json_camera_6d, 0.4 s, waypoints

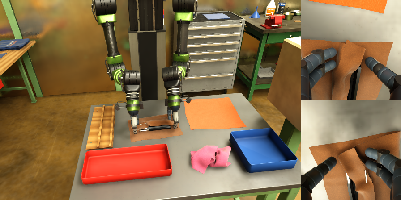R -74 127 1069, 4 85 52, -8 -52 85, 48, tips 0 -33 145, 12 32 147, -12 32 147. L 113 107 1089, 4 85 53, 13 52 -85, 48, tips 0 33 145, 12 -32 147, -12 -32 146. Base. Camera 1560, -4 -84 -54
{"right": {"position": [-0.074, 0.127, 1.069], "rotation": [-0.996, 0.072, -0.045, -0.076, -0.520, 0.851], "gripper": 0.048, "thumb": [0.000, -0.033, 0.145], "index": [0.012, 0.032, 0.147], "middle": [-0.012, 0.032, 0.147]}, "left": {"position": [0.113, 0.107, 1.089], "rotation": [0.991, -0.098, 0.090, 0.128, 0.518, -0.846], "gripper": 0.048, "thumb": [0.000, 0.033, 0.145], "index": [0.012, -0.032, 0.147], "middle": [-0.012, -0.032, 0.146]}, "base": [0.000, 0.000, 0.000]}

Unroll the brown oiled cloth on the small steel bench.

{"right": {"position": [-0.073, 0.133, 1.073], "rotation": [-0.996, 0.072, -0.044, -0.075, -0.519, 0.851], "gripper": 0.048, "thumb": [0.000, -0.033, 0.145], "index": [0.012, 0.033, 0.147], "middle": [-0.012, 0.033, 0.147]}, "left": {"position": [0.114, 0.112, 1.092], "rotation": [0.991, -0.096, 0.091, 0.128, 0.517, -0.847], "gripper": 0.048, "thumb": [0.000, 0.033, 0.145], "index": [0.012, -0.032, 0.147], "middle": [-0.012, -0.032, 0.146]}, "base": [0.000, 0.000, 0.000]}
